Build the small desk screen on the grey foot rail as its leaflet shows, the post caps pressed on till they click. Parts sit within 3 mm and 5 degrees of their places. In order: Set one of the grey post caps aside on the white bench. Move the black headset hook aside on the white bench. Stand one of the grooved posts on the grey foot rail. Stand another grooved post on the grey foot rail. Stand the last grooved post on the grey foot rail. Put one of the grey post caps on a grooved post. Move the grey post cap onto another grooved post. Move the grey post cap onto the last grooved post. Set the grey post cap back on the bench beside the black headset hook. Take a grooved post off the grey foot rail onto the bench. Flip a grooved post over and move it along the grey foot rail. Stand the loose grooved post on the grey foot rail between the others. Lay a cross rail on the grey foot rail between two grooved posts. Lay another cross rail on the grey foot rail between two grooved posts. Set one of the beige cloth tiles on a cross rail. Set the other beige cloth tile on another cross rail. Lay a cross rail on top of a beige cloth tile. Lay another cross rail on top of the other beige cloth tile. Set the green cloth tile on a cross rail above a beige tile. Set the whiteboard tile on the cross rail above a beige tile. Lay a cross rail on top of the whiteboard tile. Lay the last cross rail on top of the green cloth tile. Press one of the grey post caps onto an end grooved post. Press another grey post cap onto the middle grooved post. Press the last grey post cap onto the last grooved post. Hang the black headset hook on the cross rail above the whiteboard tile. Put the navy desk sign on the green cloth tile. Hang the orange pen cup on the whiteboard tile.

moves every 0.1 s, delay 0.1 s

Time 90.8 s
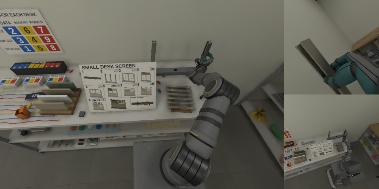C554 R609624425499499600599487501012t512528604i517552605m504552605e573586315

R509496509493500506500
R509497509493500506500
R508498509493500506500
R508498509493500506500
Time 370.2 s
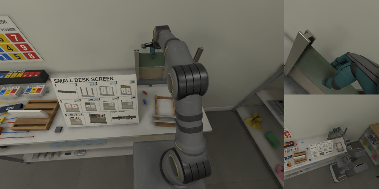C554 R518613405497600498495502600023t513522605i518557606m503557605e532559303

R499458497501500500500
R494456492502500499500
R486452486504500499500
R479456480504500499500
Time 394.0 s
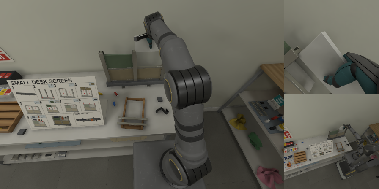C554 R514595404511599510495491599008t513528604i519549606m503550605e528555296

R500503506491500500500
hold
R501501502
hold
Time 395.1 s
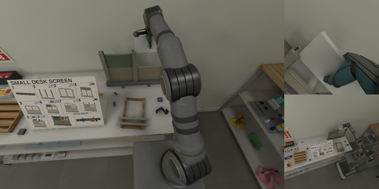C554 R514596405511599502495499600008t513528604i519549606m503550605e528559302

R502526500
R501531500
R501538499
R501543500
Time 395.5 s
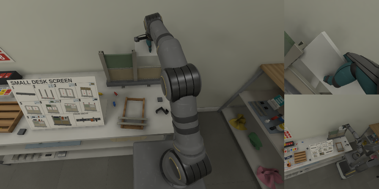C554 R514605405510599501495500600008t513528604i519549606m503550605e528559302

R501544500
R501539500
R501532499
R501523499i499493497m501498499
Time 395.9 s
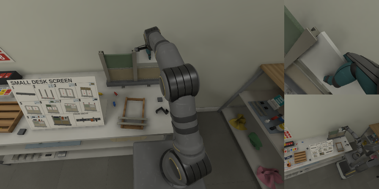C554 R514618405510599501495500600008t513528604i519549606m503550605e527560303

R501517500
R501510500
hold
hold
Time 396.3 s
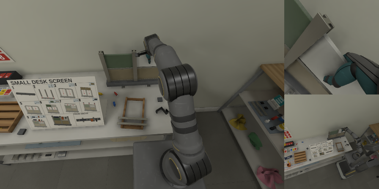C554 R514624405510599501495499600008t513528604i518548606m504550605e526560303

hold
Rt501506498i499495498m500499499
Rt500502500i500498500m500499500
Rt500499500i500501500m500501500
Rt500499500i500501500m500501500
Rt500498500i500502500m500502500
Rt500498500i500502500m500503500
Rt500494500i500507500m500506500
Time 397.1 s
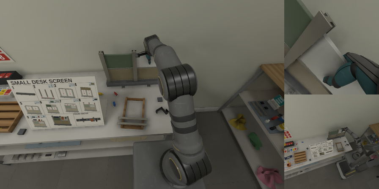C554 R514624405510599501495499600012t513526605i518551606m504551605e526560303

Rt500496500
Rt500497500
hold
hold
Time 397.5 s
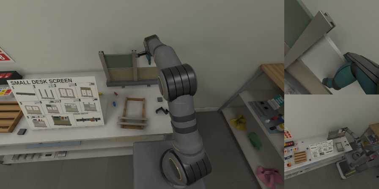C554 R514624405510599501495500600022t513522605i518557606m504557605e526560303

hold
R501498500
R501488500
R501476500
R500466500
R500460500
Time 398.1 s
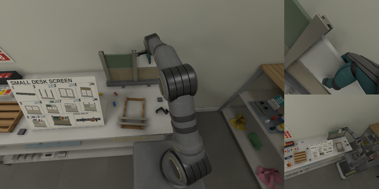C554 R514620405510599501495500600022t513522605i518557606m504557605e527560302

R500458500
R501458499t500499500m500501500
R500460493
R498462485
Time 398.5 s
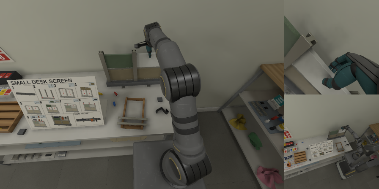C554 R514608405510599501495499600023t513522605i518557606m504557605e528559301

R492467469
R487474456500501500500
R482488453500502501500
R481499459
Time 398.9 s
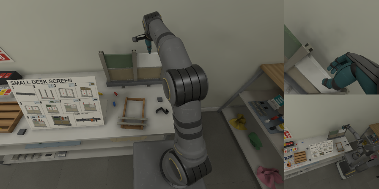C554 R511598396510599501495499600024t513521605i518557606m504558605e529552291

R486505473499502501500
hold
hold
hold
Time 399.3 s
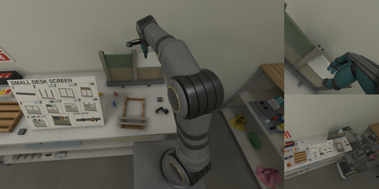C554 R507598387510600501497499600024t513521605i518557606m504558605e530550286

R500500500
hold
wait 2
B497500500
B488501500
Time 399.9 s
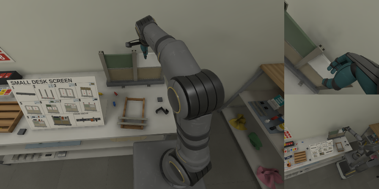C554 R507599387509600501497500600024t513521605i518557606m504558605e529550286

B475503500
B462504501
B451505501
B442506501
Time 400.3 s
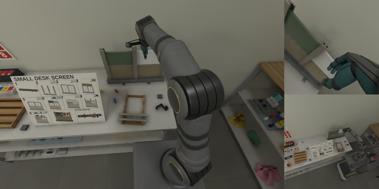C554 R507599387509600500497500600024t513521605i518557606m504558605e530550282

B436506500
B434506501
B435507501
B439507501
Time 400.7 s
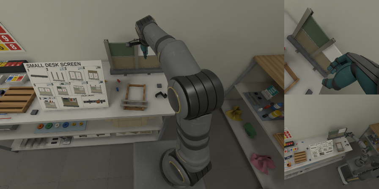C554 R507599387509600501497500600024t513521605i518557606m504558605e529550283

B446506501
B455504501
B467503500
B480502500
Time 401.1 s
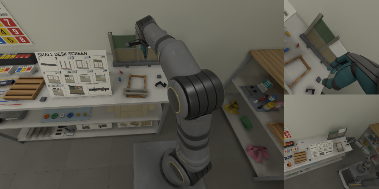C554 R507598387510600501497499600024t513521605i518557606m504558605e529550285

hold
hold
hold
hold
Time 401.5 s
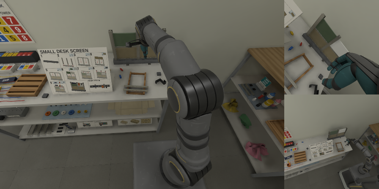C554 R507599387510600501497500600024t513521605i518557606m504558605e529550286

hold
hold
hold
R494512496500501501500
R487525493500502503500
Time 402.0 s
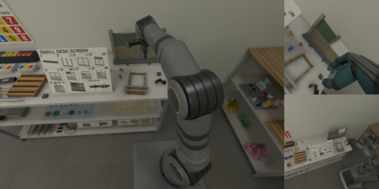C554 R507599387509600501497500600024t513521605i518557606m504558605e529550286

R480543492500503504500
R477555494500503504500
R477564498500503504500
R479567502500503504500
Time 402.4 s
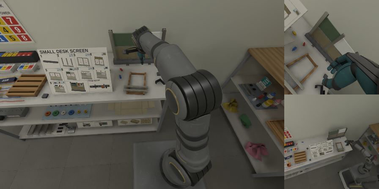C554 R502609385506600500500500600024t513521605i518557606m504558605e528550286

R482569505500503504500
R485570507500503503500
R487571509500503503500
R489569510
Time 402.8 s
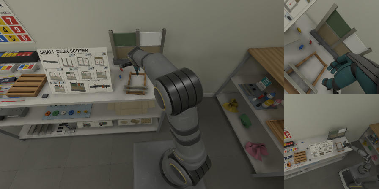C554 R495633386503600500504500600024t513521605i518557606m504558605e520556293

R492562510500502502500
R495551508
R498534505
hold
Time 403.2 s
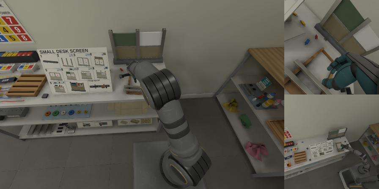C554 R492651389501600500506500600024t513521605i518557606m504558605e513564300

R500507501
hold
R500500501500500501500
hold
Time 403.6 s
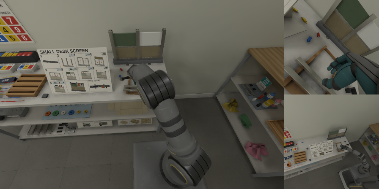C554 R492655390501600500506500600024t513521605i518557606m504558605e512565301

R501499500
R501501500
R501510500
R501520500
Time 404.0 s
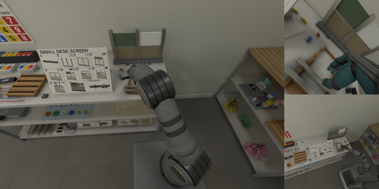C554 R491655390500600500506500600024t513521605i518557606m504558605e513565301

R500527500
R501528500
R501525500501500500500
R501520500
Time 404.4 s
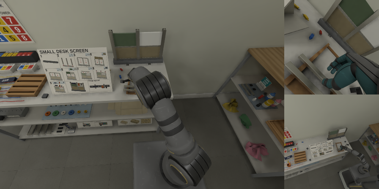C554 R491662390500600500506500600024t513521605i518557606m504558605e510569303

R500513500
R501507500
hold
Rt500504500i500495500m500497500
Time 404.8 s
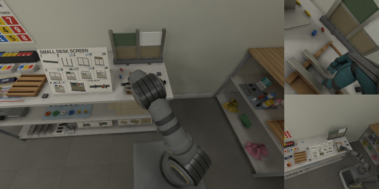C554 R491667390500600501506499600024t513521605i518557606m504558605e508571304

Rt500506500i500493500m500495500
Ri500493500
Rt500505500i500493499m500495500
Rt500505500i500493499m500495500
